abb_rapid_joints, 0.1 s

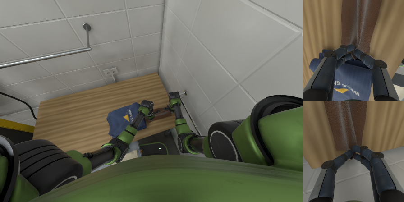R joints 2 1 86 -5 -110 -14, 460 -238 897, 28 5 -96, 94 18 28, 0, tips 0 -9 146, 12 6 147, -12 6 147. L joints -36 6 80 19 -98 44, 422 -44 896, 31 -4 -95, -94 -18 -30, 0, tips 0 10 144, 12 -6 147, -12 -8 144. Torso joints 819. Base. Head -8 62. Camera 96 -10 1806, 46 -6 -88, -14 -99 0
T_ROB_R: MoveAbsJ [2.3,1.0,86.0,-5.5,-109.9,-13.8], vmax, fine, tool0;
T_ROB_R: g_MoveTo 0.0;
T_ROB_R: Set_thumb [0.0,-9.2,145.7];
T_ROB_R: Set_index [11.5,6.1,146.5];
T_ROB_R: Set_middle [-11.5,6.5,146.7];
T_ROB_L: MoveAbsJ [-35.7,6.1,79.7,19.5,-98.2,44.2], vmax, fine, tool0;
T_ROB_L: g_MoveTo 0.0;
T_ROB_L: Set_thumb [0.0,9.6,144.2];
T_ROB_L: Set_index [11.5,-5.6,147.3];
T_ROB_L: Set_middle [-11.5,-7.6,144.5];
Set_torso [819.4];
Set_base [0.0,0.0,0.0];
Set_head [-7.9,62.0];

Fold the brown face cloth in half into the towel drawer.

T_ROB_R: MoveAbsJ [2.6,-0.2,88.2,-5.2,-109.5,-14.1], vmax, fine, tool0;
T_ROB_R: Set_thumb [0.0,8.4,137.3];
T_ROB_R: Set_index [11.5,-6.6,141.0];
T_ROB_R: Set_middle [-11.5,-6.3,140.7];
T_ROB_L: MoveAbsJ [-36.4,5.2,81.7,18.5,-98.0,45.0], vmax, fine, tool0;
T_ROB_L: Set_thumb [0.0,-4.3,137.7];
T_ROB_L: Set_index [11.5,9.1,140.2];
T_ROB_L: Set_middle [-11.5,-0.4,141.0];
Set_base [0.1,-0.1,0.0];
